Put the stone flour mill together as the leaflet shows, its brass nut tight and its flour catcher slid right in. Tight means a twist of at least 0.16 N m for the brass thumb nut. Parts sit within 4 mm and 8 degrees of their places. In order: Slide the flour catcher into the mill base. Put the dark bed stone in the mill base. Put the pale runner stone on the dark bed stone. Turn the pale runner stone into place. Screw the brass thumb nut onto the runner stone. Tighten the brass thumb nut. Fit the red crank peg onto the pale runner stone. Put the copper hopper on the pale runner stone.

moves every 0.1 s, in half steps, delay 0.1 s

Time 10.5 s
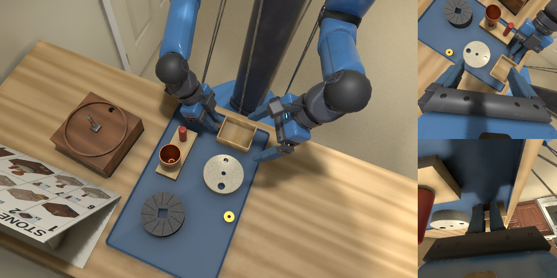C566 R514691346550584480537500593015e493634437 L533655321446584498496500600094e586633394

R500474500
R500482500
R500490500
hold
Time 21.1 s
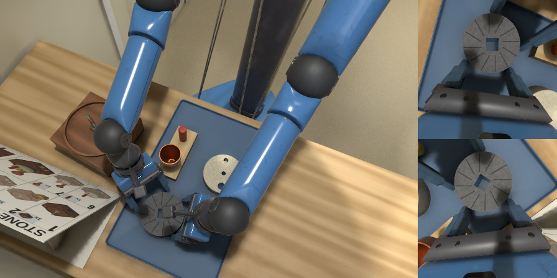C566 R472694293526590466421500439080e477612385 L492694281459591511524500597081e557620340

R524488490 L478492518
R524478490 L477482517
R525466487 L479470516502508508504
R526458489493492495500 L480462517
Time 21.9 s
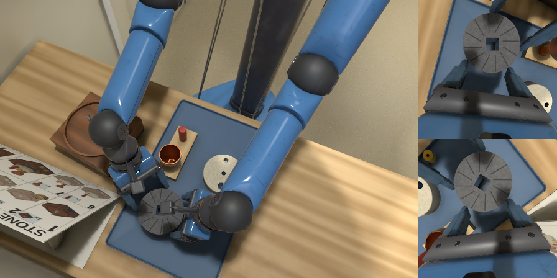C566 R472684294526591466421500439080e478616389 L492684281459591510524500597081e558621342

hold
hold
L478494518
R526490489
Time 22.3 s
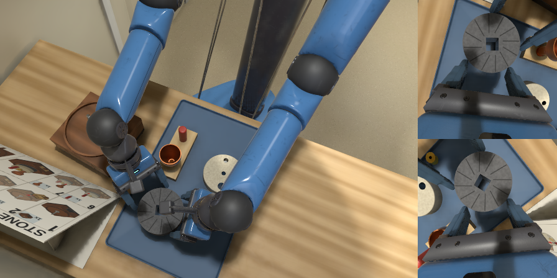C566 R472683293526591466421500439080e478616389 L491683281459591510525500597081e558621342

R524490490
R520484494 L472488524505510509500
R514476504495494494500 L465480532504512507500
R506466515495498494500 L457470543504514507500
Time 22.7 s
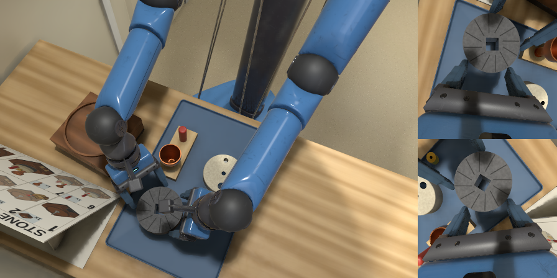C566 R471681295525591466420500440080e478617391 L490681282459591511526500597081e558622343

R496456527493500495500 L447460553504516507500
R485446540493502495500 L435450566504520507500
R477440551495506494500 L426444575505522509500
R471440556495506494500 L421442582505524509500
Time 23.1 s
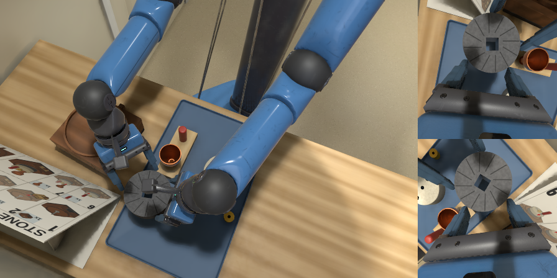C566 R463672306522591464415499447080e478623402 L481672291460591514534500594081e554622346

R468444560493508495500 L418444584504526507500
R465448562493508495500 L415448588504526507500
R463452563495508494500 L414452590506526508500
R463458563495508496500 L415458592506526508500
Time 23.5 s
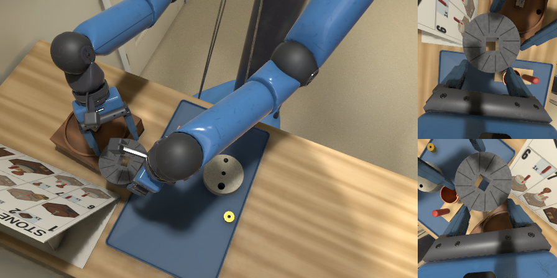C566 R452662321518590461410499457080e478627411 L468662304462591518544501590080e549621348

R461466563494508497500 L414464595506528508500
R461474563494508497500 L415472597506528508500
R462480561494508497500 L419480595505526506500
R469488548494506497500 L428486586505524506500
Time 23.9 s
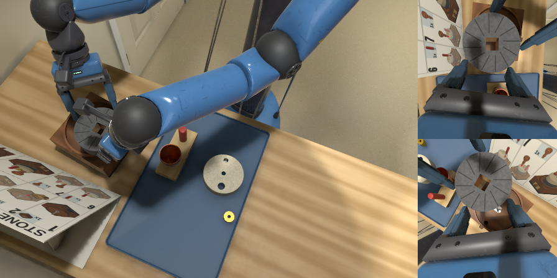C566 R439656338513590459405500469080e478630421 L453657319465591523556501583080e540617350

R476492535492504497500 L437490574508522507500
R488494520493500499500 L451492562508518507500
R499496507495496498500 L465494550
R508496494 L478492539
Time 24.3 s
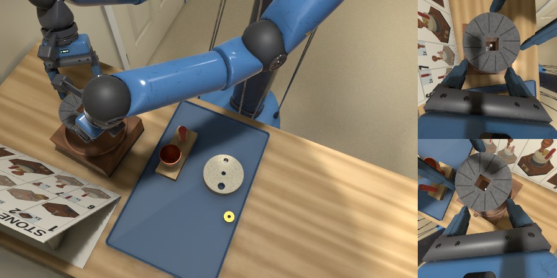C566 R431656349509590458403499478080e478631427 L443656329467591527563500578080e532613353

L485492531505510506500
hold
hold
R516502483 L487500527
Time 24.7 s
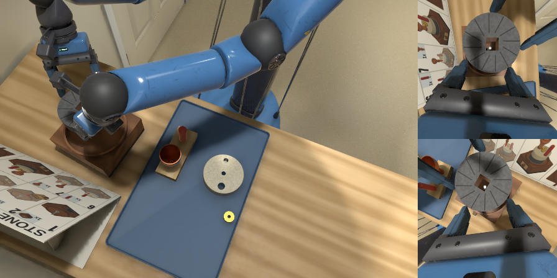C566 R431656349509591458402500478079e478631427 L443656329467591526563501577080e532613353

R516512483 L487510527
R518526482 L487524527509508504500
R518536482493492495500 L487534527508508503500
R518544482 L487540527
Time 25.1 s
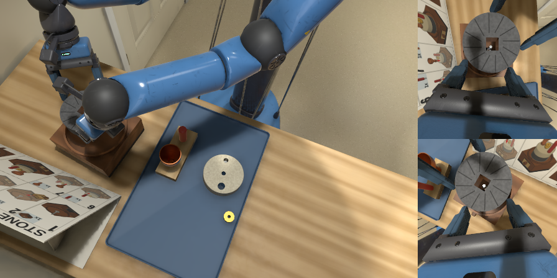C566 R431661349509590458402500478079e479632427 L443661329467591527563500577080e532613353

R518544482 L487542527506508503500
R518540482491492496500 L487538527
R516534483 L487530527
R516526483 L488522529
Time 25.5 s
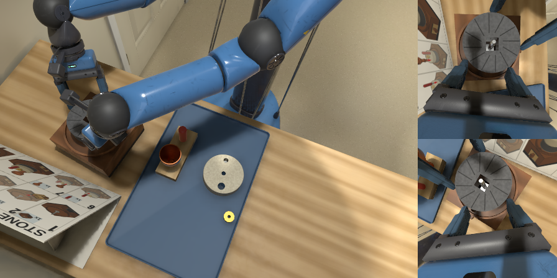C566 R431671349511590458402502479079e481632429 L443671329469591527564499577080e531612352

R516516483 L488516529
R516508483 L487508527
R518504482 L487502527
R518500482494492497500
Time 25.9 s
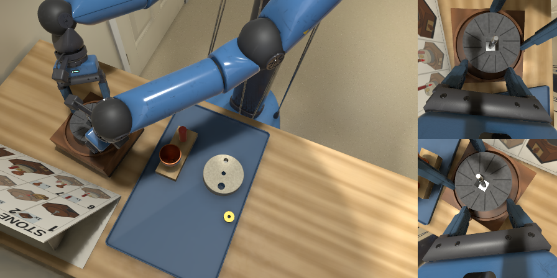C566 R431675349511590458402502479079e481632430 L443675329469591527564499577080e531612352

hold
R515494481
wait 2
R515498481 L487498527
R515502481 L487502527
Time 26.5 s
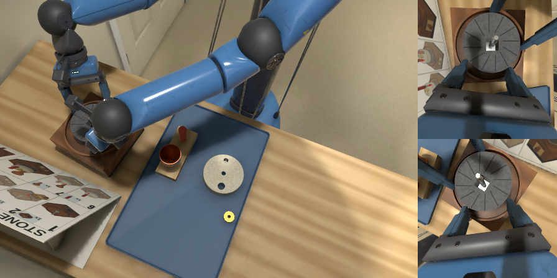C566 R431676349511590458402502478079e481632430 L443675329469591527564499577080e531612352

R515506481 L487504527506506503500
R516506483492492497514 L488504524506506503514
R511502490495494498508 L491500518506506503507
R507500496499498498500 L497500511504504503500
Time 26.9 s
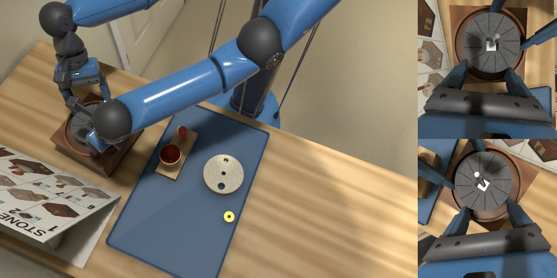C566 R431677349511590458402502478080e481632430 L443677329469591527564499577080e531612352

R503500501 L500500504501502502500
R500500504500498500500 L504498491500500500500
R498498505500500500500
L503498496500500500500
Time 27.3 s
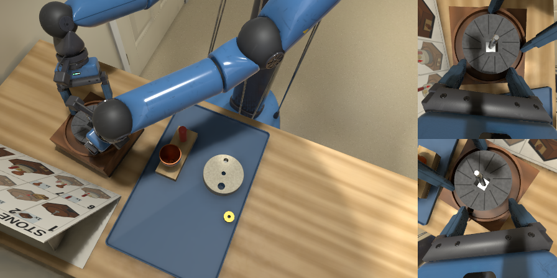C566 R431677350511590459402502478087e481632430 L443677329468591527564500577087e531612352

hold
hold
L501500502
hold
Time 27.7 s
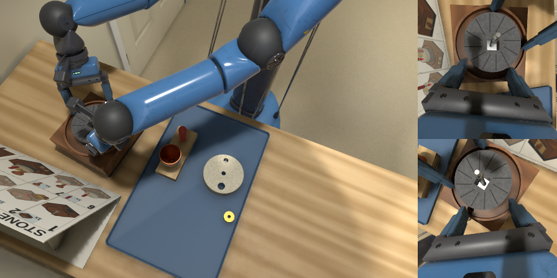C566 R431677350511590458402502478087e481632430 L443677329468591526564500577087e531612352

hold
hold
R499490503 L502490499
R500480504 L505480497
R510466506 L515472494
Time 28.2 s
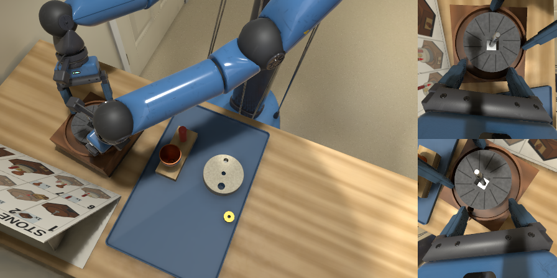C566 R431676350511590458402502478087e481632430 L443676329468591527564500577087e531612352

R525456505497498499497 L527468490
R552452500495494498500 L548468484501498502500
R577452496495490498500 L572474478502496504497
R601462485492490497500 L592486474505494504500
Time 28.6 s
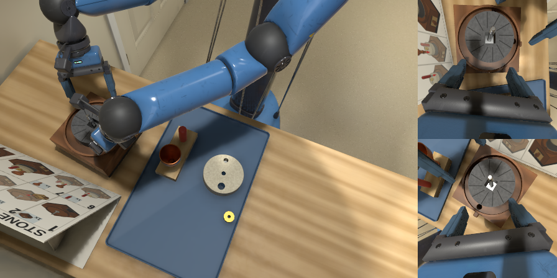C566 R436667351512589456403502476085e484633432 L449670326468591526563500578087e537616353

R618474474490490498500 L609500470505494506500
R625484466492490497500 L615512469504494507500
R626492461492490497497 L617520468503492505496
R624498457492490497500 L614524467505492504500
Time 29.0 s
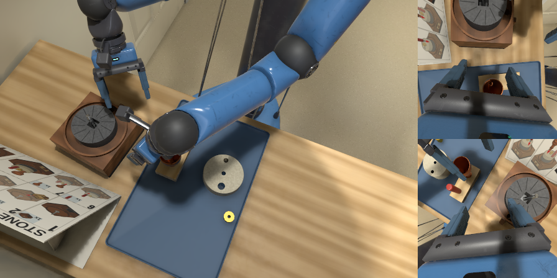C566 R461661346517586453405501469084e492634439 L472669320462588527559501581084e554626356

R622504456492492497500 L614528467505494506500
R615516457492494497500 L614530467505494506500
R608532457494494497500 L615532469505494504500
R598554455496496497500 L613532470505494504500
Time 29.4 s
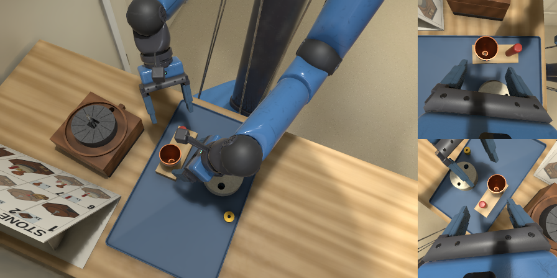C566 R488662337520584449407500464081e494634442 L498674313456585528555501584083e569631362

R585572455497498499500 L609534470505494504497
R571576458497498499500 L596534472502494504500
R556570464 L580530476502496504500
R539554475 L557520484503498501500
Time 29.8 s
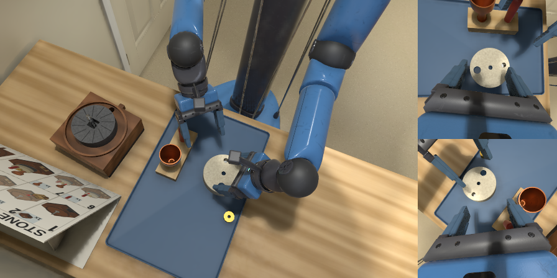C566 R509678326522582448408500461081e494634436 L524682306451583528550501587080e578632365

R524534485 L536512490502498499500
R511516494 L518506495500498500500
hold
hold
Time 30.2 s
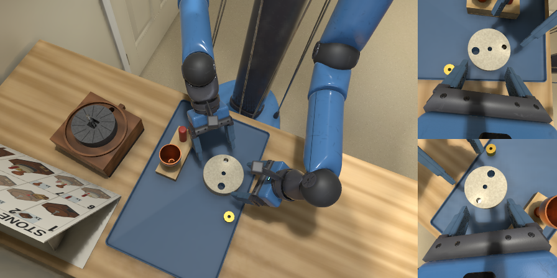C566 R513685323522582448408500461081e494633434 L531685304450582528549500587080e579632365

hold
R500510500 L500510500
R500522500 L500522500
R500534500 L500534500
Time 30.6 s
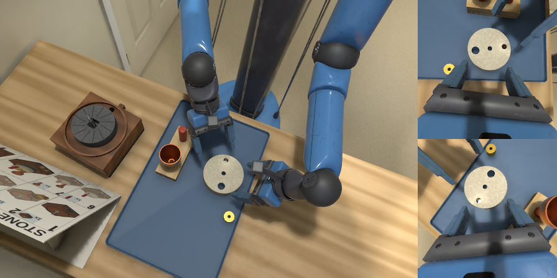C566 R513686324522582447408500461081e494633434 L531686304450582528549500587080e579632365

R500540500 L500540500
R500536500 L500534500
R500524500 L498524501
R502512495 L496514505
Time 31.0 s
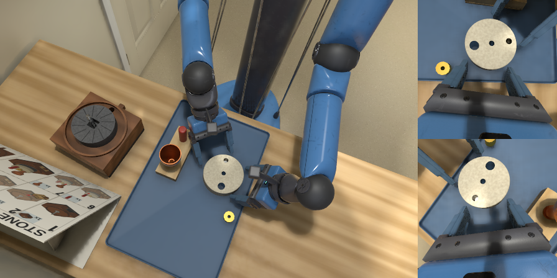C566 R513694323522582448408500461081e494633433 L530693304450582528549500587080e578632364

R506502490497498499500 L490504507500502500500
R510496488 L488500511503502501500
R508496489496498497500 L490500512504504503500
R511494487494496497497 L489500517
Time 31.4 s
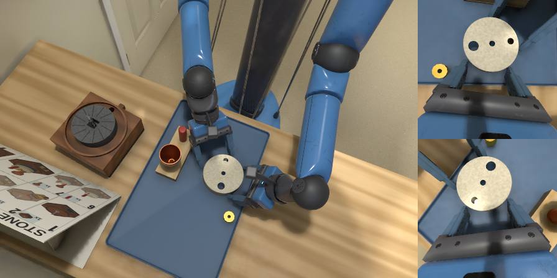C566 R514695322522582447408500461082e494633432 L529695305450582529549500587081e578632364

R514492484 L488500520505506504492
R514492484495494498490 L488502520
L488502520505506504490
hold
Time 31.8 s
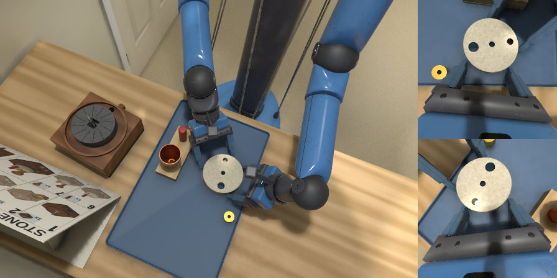C566 R514695322522581446408500462084e494633432 L529695305450581529550500587081e578632364

R515492485495494496500 L488502520504506503504
hold
R517490480 L488500520
R517482480 L488494520505504506500
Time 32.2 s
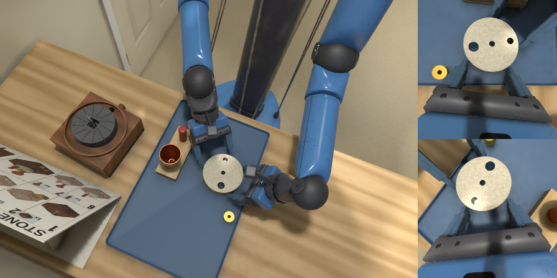C566 R514695322522581446408500461080e494633432 L529695305451582529551500586080e578632364

R517474480 L488486520
R517462480492494497504 L486476521
R517454480 L486468521
R518452482 L486464521
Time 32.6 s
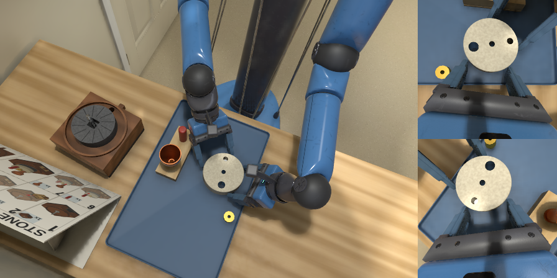C566 R514692322523582447408500461080e494633432 L529692305450582529550500586080e578632365

R518454482 L486466521
R518462482 L485474519
R518470482 L485484519
R518478482 L487492518
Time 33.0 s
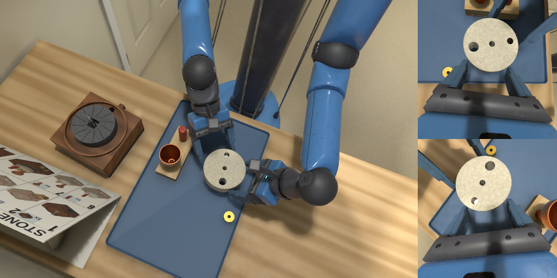C566 R514685322522582447408500461080e494633433 L529685305450582529550500586080e579632365

R518484482493494495500
hold
L486500521
hold
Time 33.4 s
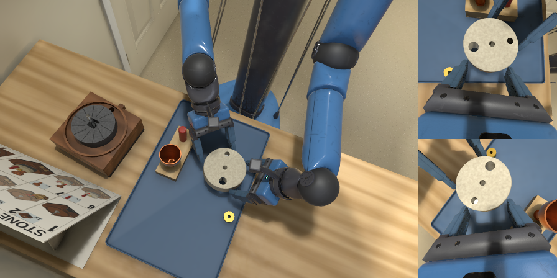C566 R514684322523581447408500461080e494633433 L529684305450582529550500586080e578632365

L485500519
R511480483 L482492521
R506468486 L474482523
R496454488 L464468526
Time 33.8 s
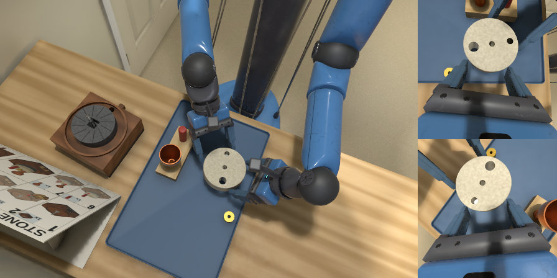C566 R513683322523581447408500461080e494633433 L529683305450582529550500586080e578632365

R486442491 L456454528
R478428496 L447438532
R470416498494492497500 L439428534503504505500
R463412499 L433422535
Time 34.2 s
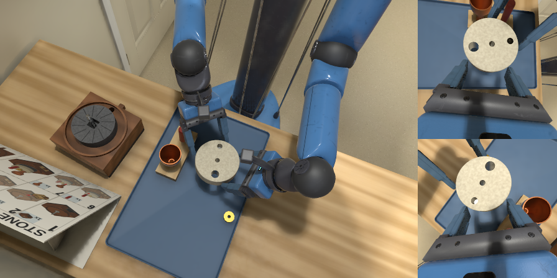C566 R507673324523581447408500461080e493634435 L522673307450582529550500587080e577632365

R460414501 L427422536
R453424505493492495500 L420432537504504507500
R446438506 L413444541
R439454509494492497500 L405460543
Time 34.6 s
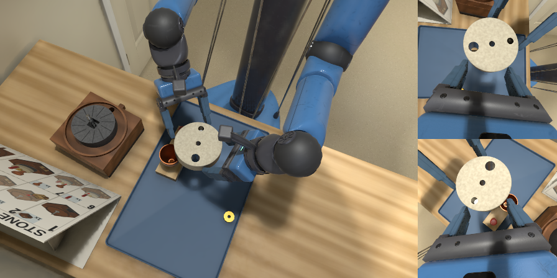C566 R494657328523582447409500459080e492634434 L510657311450582528549500587080e574632363

R431466511494492497500 L398472547504504507500
R426480514494490497500 L392484548
R422490514 L387494551504504507500
R420496515 L385498552504504507500
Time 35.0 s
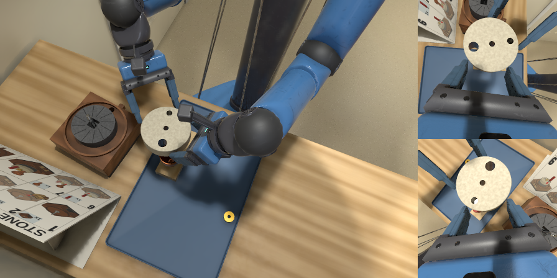C566 R475651334524582447409500458080e490633433 L491651317449582528548500588080e567630360

R420498515494490497500 L385498552504502507500
R423502516 L386502553
R424506515496492497500 L387504552504504507500
R428512513496492497500 L389508552504504507500
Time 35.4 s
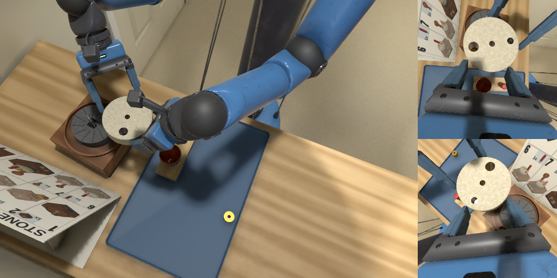C566 R453652340525581448410499456080e484633430 L469652324449582527546500589080e557627359

R432516513 L396510551504504507500
R447516510494492497500 L409510546504504507500
R463514503 L423508543
R481510499496492497500 L442502535
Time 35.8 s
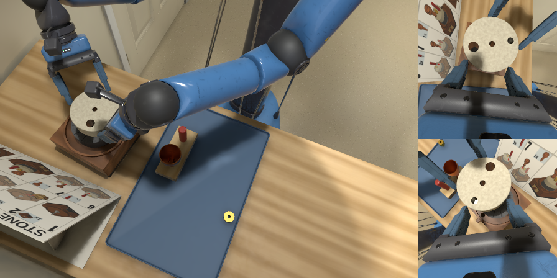C566 R434655346526581448411500455079e477631427 L451656330449582526545500589080e547623358

R496504493 L458498531
R510502488 L471494527505504509500
hold
hold
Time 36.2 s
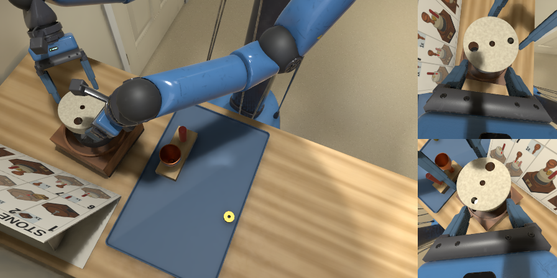C566 R428657348526582449411499454079e473630426 L444658332448581526544500590080e543621357

L481492524503506505500
R520500487495494494500
R522502486494496492500 L481494524502506504500
R522506486491496491500 L482496521501508502500
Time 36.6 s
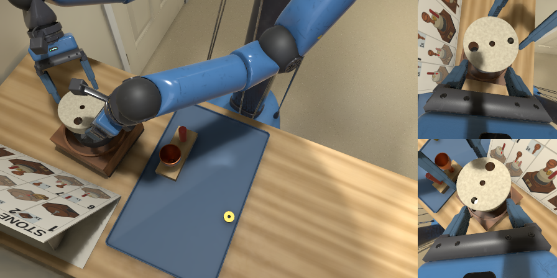C566 R428657348526582449411500454079e473630426 L444658332448582525544500590080e543621357

R522508486 L482500521
R522512486495494494500 L483504523
R524514485 L483508523
R523516483 L483510523
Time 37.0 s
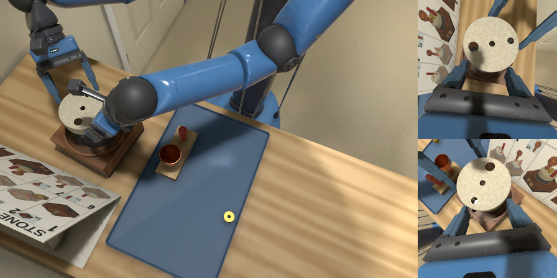C566 R428659348527580447410501455079e474630427 L444659332451583525545500589080e542621357

R523514483 L483510523
R521512484 L483508523
R521510484 L483504523
R522506486 L483500523
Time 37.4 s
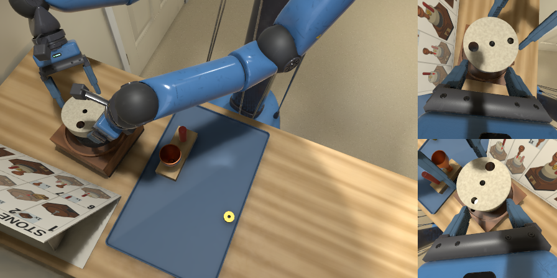C566 R428663348527580447411501455079e474631427 L444663332451583525545500589080e542621357

L483496523
hold
hold
R523504483 L483498520
R523512483 L483506520
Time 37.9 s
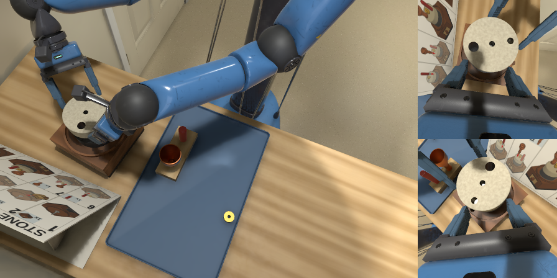C566 R428664348527580447410501455079e474631427 L444664332450583525545500589080e542621358

R523520483 L483516523
R523526483 L483522523
R523524483 L484520522505504504500
R522518486495494496514 L486514521505504504514
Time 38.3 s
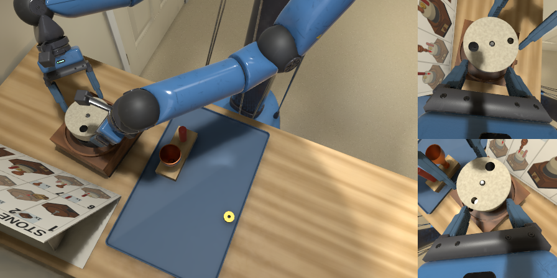C566 R428669348528580447411501455079e475631427 L444669332451583525545500589080e542621358

R516506492496496497508 L488502515503502505507
R510500497499498498500 L494498510502502504500
R503500501 L498498501501502502500
R495498507500500500500 L501498497
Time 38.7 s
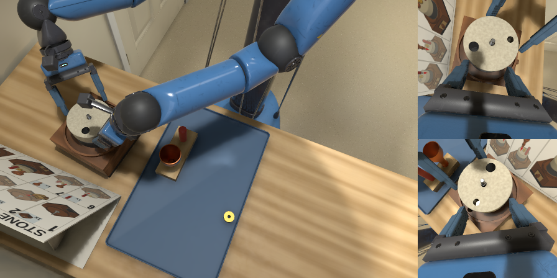C566 R429671348528580447411502455094e475631427 L445670332450583525544500590077e543621358

R495498507 L504498495500500500500
hold
hold
hold
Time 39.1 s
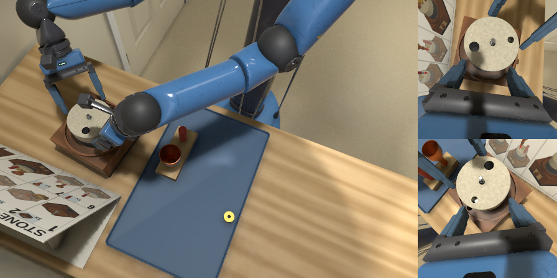C566 R428671349528580447410502455087e475631428 L445670332450583525545500589087e543621358

hold
hold
hold
R499492503 L500490500
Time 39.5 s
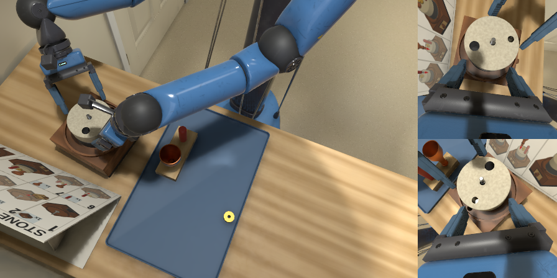C566 R428671349528580447411502455087e475631428 L445670331450583525545500589087e543621357

R500482504501500502486 L501480497500500500488
R506474511499502507500 L499472489
R511470517499504514460 L490468481500498500460
R518472522498506526460 L476470467501494502460
